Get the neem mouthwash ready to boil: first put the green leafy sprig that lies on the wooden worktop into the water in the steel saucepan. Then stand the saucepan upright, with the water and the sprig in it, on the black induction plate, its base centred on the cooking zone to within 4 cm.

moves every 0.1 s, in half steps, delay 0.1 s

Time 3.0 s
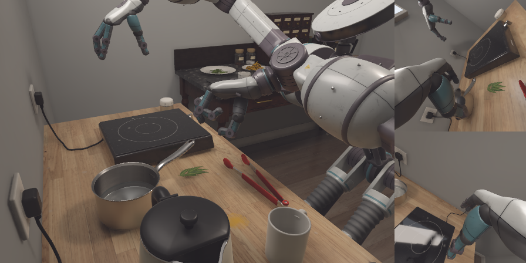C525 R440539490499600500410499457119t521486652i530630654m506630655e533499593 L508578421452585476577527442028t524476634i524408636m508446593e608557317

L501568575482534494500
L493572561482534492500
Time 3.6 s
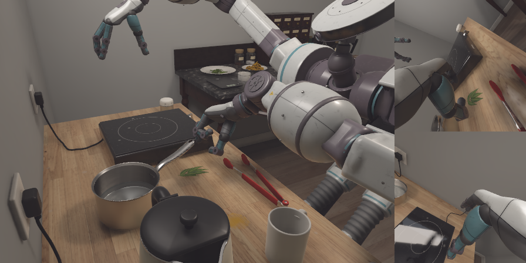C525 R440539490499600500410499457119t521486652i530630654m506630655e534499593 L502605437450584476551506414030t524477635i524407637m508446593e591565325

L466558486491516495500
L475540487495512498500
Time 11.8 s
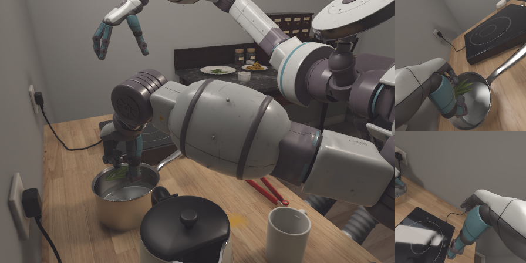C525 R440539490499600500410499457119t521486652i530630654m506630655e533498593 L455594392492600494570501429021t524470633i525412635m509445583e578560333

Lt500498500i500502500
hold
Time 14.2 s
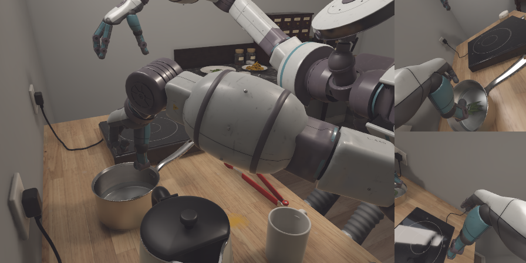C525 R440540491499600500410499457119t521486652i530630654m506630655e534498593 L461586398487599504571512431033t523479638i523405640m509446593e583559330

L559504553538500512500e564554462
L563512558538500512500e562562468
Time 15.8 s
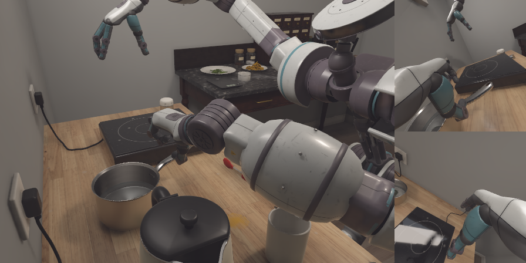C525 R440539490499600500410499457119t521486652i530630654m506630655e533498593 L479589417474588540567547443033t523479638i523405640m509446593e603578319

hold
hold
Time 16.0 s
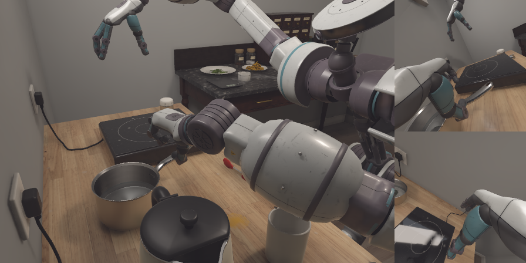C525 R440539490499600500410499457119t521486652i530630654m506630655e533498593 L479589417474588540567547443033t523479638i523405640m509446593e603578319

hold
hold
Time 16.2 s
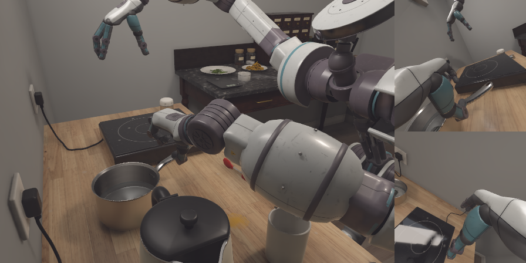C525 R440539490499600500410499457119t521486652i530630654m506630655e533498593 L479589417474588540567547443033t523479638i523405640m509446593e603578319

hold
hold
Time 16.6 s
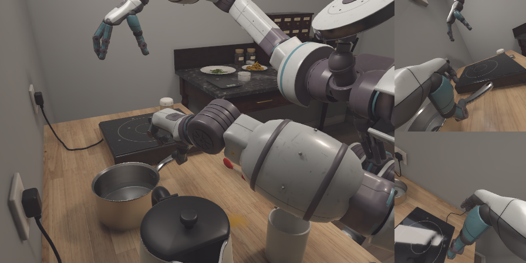C525 R440539490499600500410499457119t521486652i530630654m506630655e533498593 L479589417474588540567547443033t523479638i523405640m509446593e603578319

hold
hold
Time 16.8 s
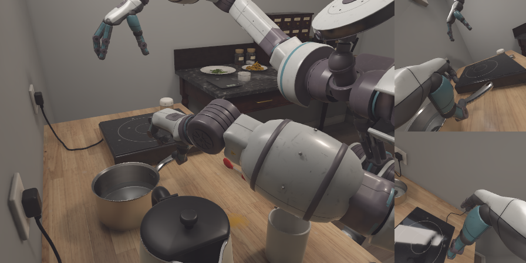C525 R440539490499600500410499457119t521486652i530630654m506630655e533498593 L479589417474588540567547443033t523479638i523405640m509446593e603578319

hold
hold
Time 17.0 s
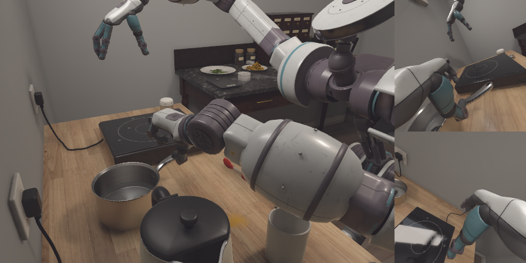C525 R440539490499600500410499457119t521486652i530630654m506630655e533498593 L479589417474588540567547443033t523479638i523405640m509446593e603578319

Lt507497502i500495502m500500502
Lt537479502i501476506m499498521
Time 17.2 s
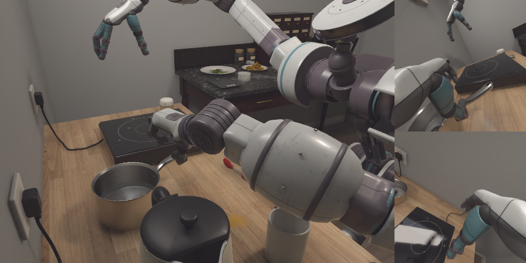C525 R440539490499600500410499457119t521486652i530630654m506630655e533498593 L479589417474588540567547443033t523479638i523405640m509446593e603578319

Lt560454491i505447499m497459557
Lt560431472i507430481m497394550
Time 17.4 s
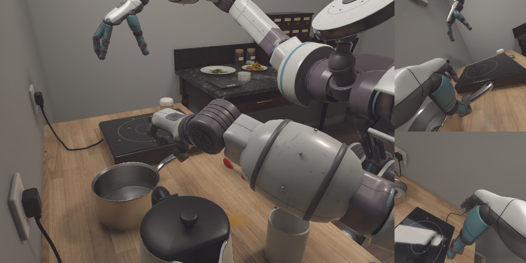C525 R440539490499600500410499457119t521486652i530630654m506630655e533498593 L479589417474588540567547443031t544470642i523390645m508446605e603578319

Lt529422457i511448479m499371511
Lt496433457i510474484m501402477
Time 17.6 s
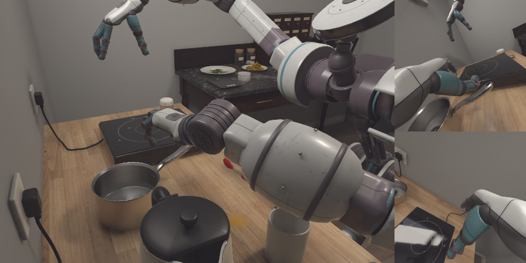C525 R440539490499600500410499457119t521486652i530630654m506630655e533498593 L479589417474588540567547443045t590427626i528342635m505381657e603578319

Lt482459474i507489491m501467482
Lt485482488i503499499m500495496
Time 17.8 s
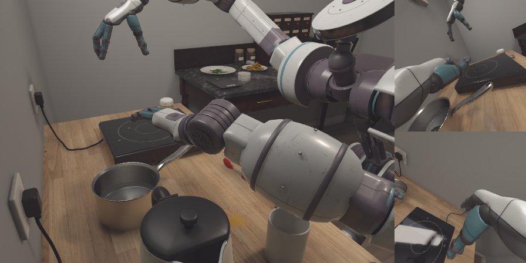C525 R440539490499600500410499457119t521486652i530630654m506630655e533498593 L479589417474588540567547443039t588383595i535328625m506317632e603578319

Lt494497500i500521512m500515511
Lt502504504i497553516m500541515
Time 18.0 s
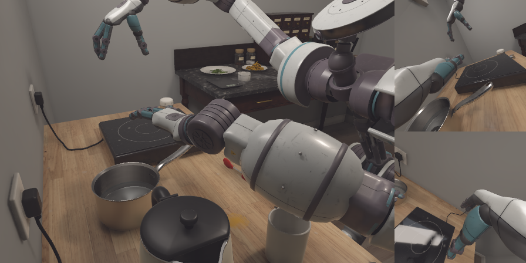C525 R440539490499600500410499457119t521486652i530630654m506630655e533498593 L479589417474588540567547443031t578374591i537327624m506318633e603578319

Lt502505505i497563504m501564508
Lt504505504i498550493m501557498
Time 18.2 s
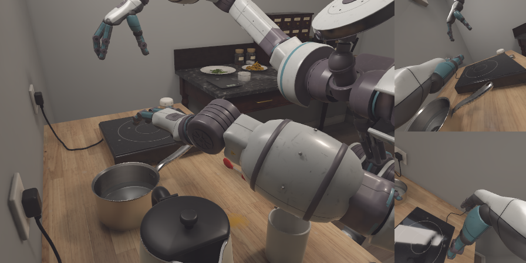C525 R440539490499600500410499457119t521486652i530630654m506630655e533498593 L479589417474588540567547443002t579376593i535362639m506345646e603578319

Lt505504502m500537490
Lm500516493
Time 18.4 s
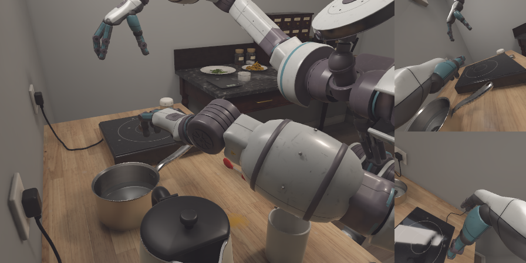C525 R440539490499600500410499457119t521486652i530630654m506630655e533498593 L479589417474588540567547443000t580379596i534395631m507385642e603578319

Lt502503502
Lt500502502
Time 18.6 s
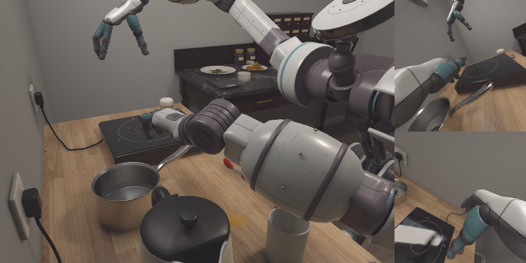C525 R440539490499600500410499457119t521486652i530630654m506630655e533498593 L479589417474588540567547443000t584380596i534399629m507394638e603578319

Le505480496
Le505456496
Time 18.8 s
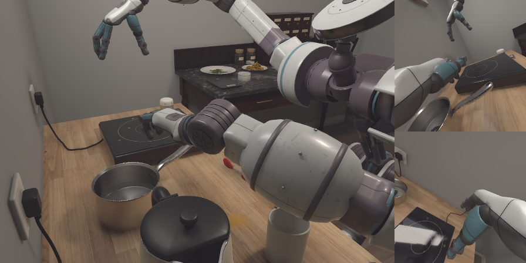C525 R440539490499600500410499457119t521486652i530630654m506630655e533498593 L479589417474588540567547443000t583382598i534399629m507395637e603578319

Le507440495
Le510438494
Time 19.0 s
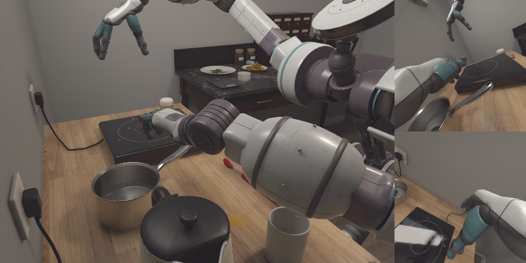C525 R440539490499600500410499457119t521486652i530630654m506630655e533498593 L479589417474588540567547443000t583382598i534399629m507395637e603574319

Le507436497
L499500498e506438500
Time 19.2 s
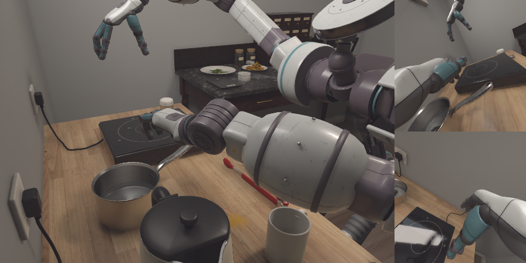C525 R440539490499600500410499457119t521486652i530630654m506630655e533498593 L479589417474588540567547443000t583382598i534399629m507395637e604568318

L499498498e505436502
Re500500500 Le504440505
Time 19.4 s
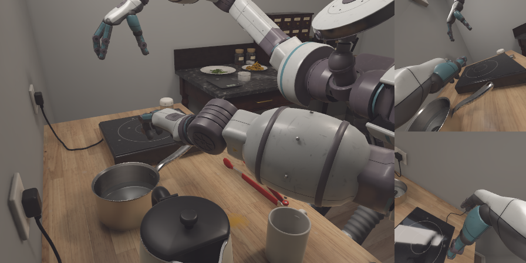C525 R440539490499600500410499457119t521486652i530630654m506630655e534498593 L479589417474588541567547443000t583382598i534399629m507395637e605561318

Re500500500 Le502442506
Le501444508
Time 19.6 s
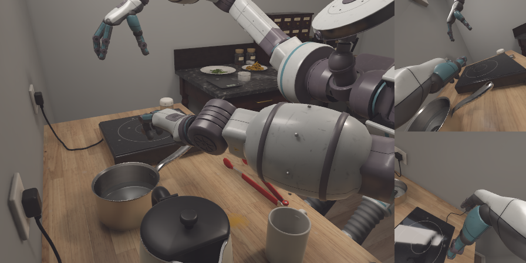C525 R440539490499600500410499457119t521486652i530630654m506630655e533498593 L479589417474587541567547443000t583382598i534399629m507395637e605555319

L499500498e501450508
Le500448511
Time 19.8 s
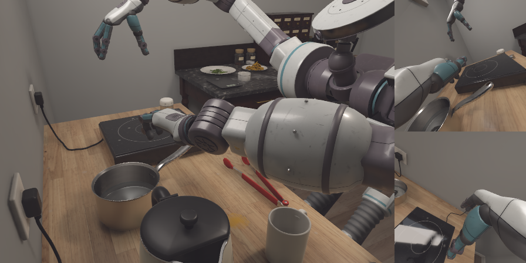C525 R440539490499600500410499457119t521486652i530630654m506630655e533498593 L479589417474588541567547443000t583382598i534399629m507395637e605549319

Le500452511
Le500456511
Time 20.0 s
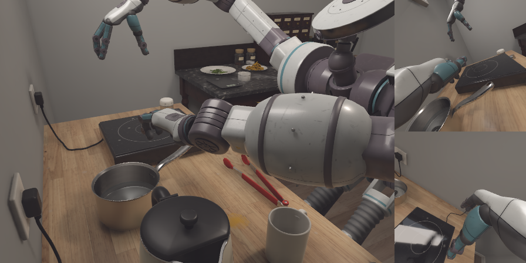C525 R440539490499600500410499457119t521486652i530630654m506630655e534498593 L479589417474587541567547442000t583382598i534399629m507395637e605544320

L500500500e500458511
Le500462511
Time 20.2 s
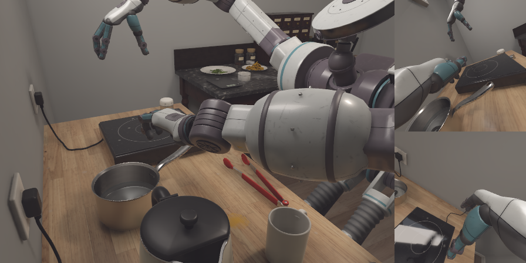C525 R440539490499600500410499457119t521486652i530630654m506630655e534498593 L479589417474587541567547443000t583382598i534399629m507395637e606539321

hold
hold
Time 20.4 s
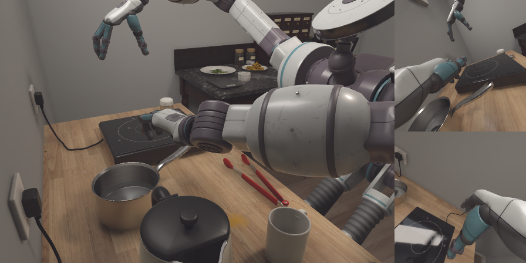C525 R440539490499600500410499457119t521486652i530630654m506630655e533498593 L479589417474587541567547442000t583382598i534399629m507395637e605535323

hold
L500516500
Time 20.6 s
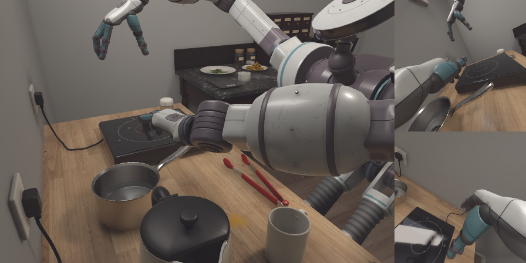C525 R440539490499600500410499457119t521486652i530630654m506630655e533498593 L479589417474587541567547442000t583382598i534399629m507395637e605534323

L500538500498498501500e495530493
L500562500e495554487
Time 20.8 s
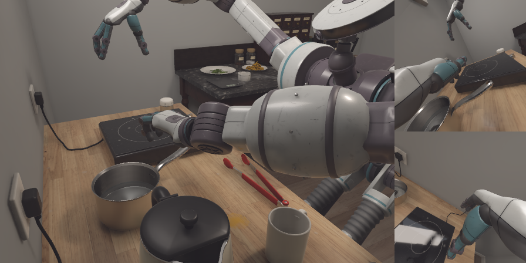C525 R440539490499600500410499457119t521486652i530630654m506630655e533498593 L479591417474588540567547442000t583382598i534399629m507395637e605535323

L501572497e493562488
L505570496e497560488
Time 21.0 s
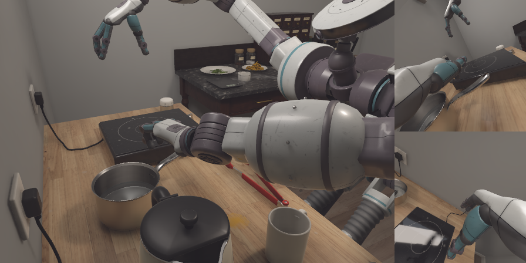C525 R440539490499600500410499457119t521486652i530630654m506630655e533498593 L479598417473588540568546443000t583382598i534399629m507395637e604540322

L511560495e502548490
L511542495500500500500e507534491
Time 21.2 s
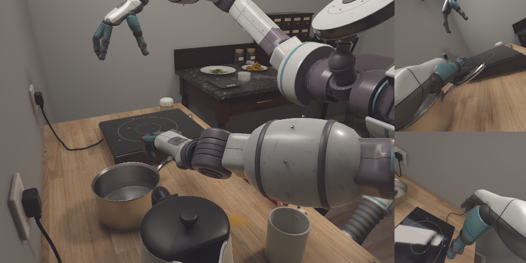C525 R440539490499600500410499457119t521486652i530630654m506630655e533498593 L480605416473588540568546443000t583382598i534399629m507395637e604547320

L512530497
L506512498
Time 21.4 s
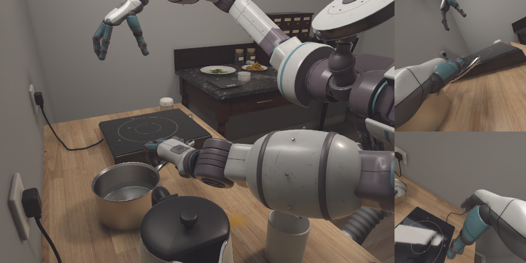C525 R440539490499600500410499457119t521486652i530630654m506630655e533498593 L481609416473588540568546443000t583382598i534399629m507395637e605551319

hold
hold
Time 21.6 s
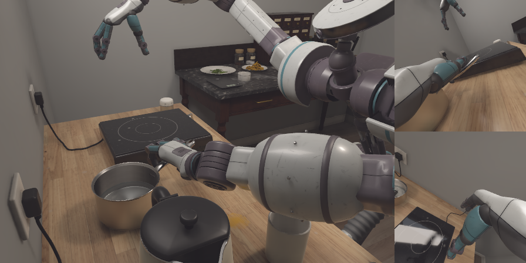C525 R440539490499600500410499457119t521486652i530630654m506630655e533498593 L482610416473588540568547443000t583382598i534399629m507395637e605552319

Li499507498m500507497
Li499517492m500518491
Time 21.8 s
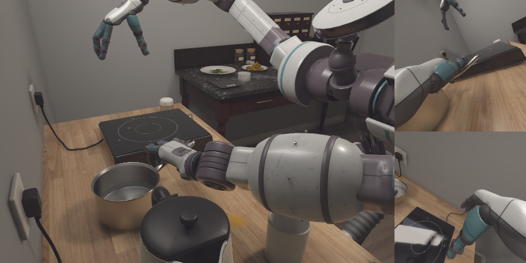C525 R440539490499600500410499457119t521486652i530630654m506630655e533498593 L481610415474588540568546443000t583382598i534399629m507395637e605552319

Li499516492m500518491
Li499514490m500516489
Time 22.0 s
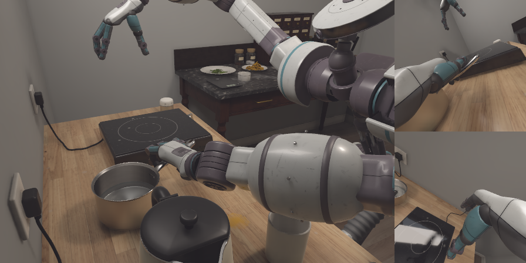C525 R440539490499600500410499457119t521486652i530630654m506630655e533498593 L481610415474588540568546443000t583382598i533410625m507407632e605552319

Li500512489m500513488
Li500511489m500512487
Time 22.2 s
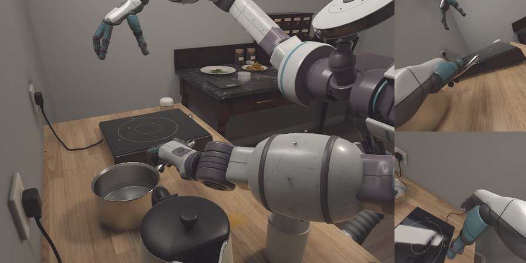C525 R440539490499600500410499457119t521486652i530630654m506630655e533498593 L481610415474588540568546443000t583382598i532418619m507416625e605552319

Li500499502m500511487
Lm500509486
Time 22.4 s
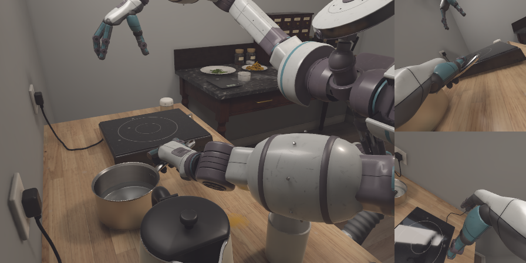C525 R440539490499600500410499457119t521486652i530630654m506630655e533498593 L481611416474588540568546443000t583381597i532425613m507424617e605552319

Lm500508486
L500500500i500502498m500501499
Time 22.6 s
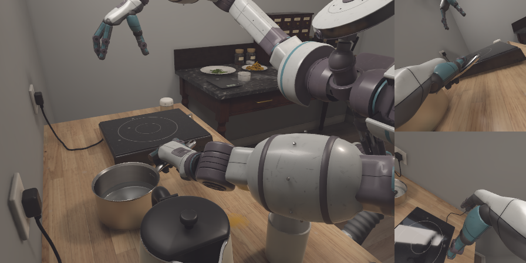C525 R440539490499600500410499457119t521486652i530630654m506630655e533498593 L481611416474588540568546443000t583381597i532420619m507430609e605552319

Li500503497m500501498
Li500504497m500501498
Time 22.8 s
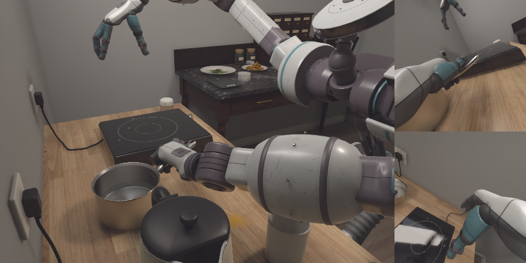C525 R440539490499600500410499457119t521486652i530630654m506630655e533498593 L481611416474588540568546443000t583381597i532421617m507432607e605552319

Li500504496m500502497
Li500504495m500502496
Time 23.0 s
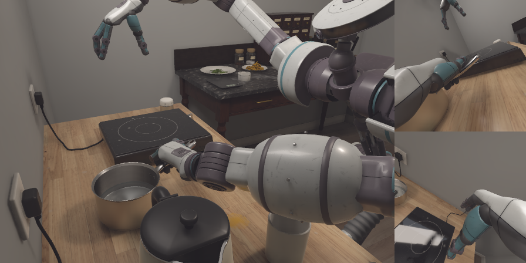C525 R440539490499600500410499457119t521486652i530630654m506630655e533498593 L481611416474588540568546443000t583381597i532423616m507432606e605552319

Li500504495m500502496
Li500503496m500502496
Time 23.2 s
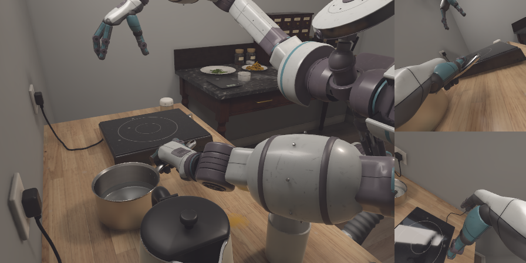C525 R440539490499600500410499457119t521486652i530630654m506630655e533498593 L481611416474588540568546443000t583381597i532425613m507434605e605552319

Li500503497m500502496
Li500503497m500502496
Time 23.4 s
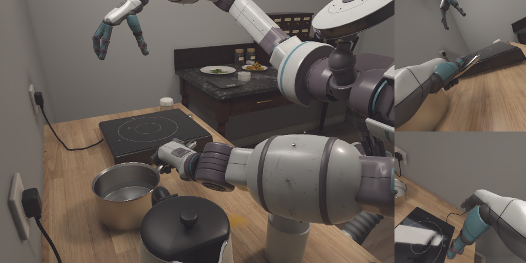C525 R440539490499600500410499457119t521486652i530630654m506630655e533498593 L481611416474588540568546443000t583381597i532427611m507435603e605552319

Li500503497
Li500503497m500502496
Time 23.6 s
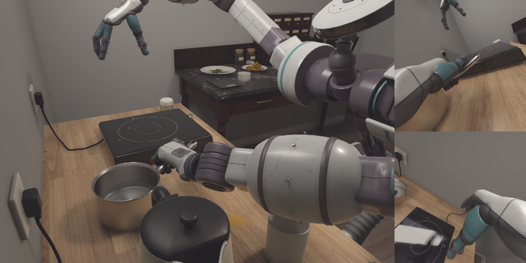C525 R440539490499600500410499457119t521486652i530630654m506630655e533498593 L481611416474588540568546443000t583381597i532429610m507437602e605553319

Li500503497
L502496499i500502497m500501496
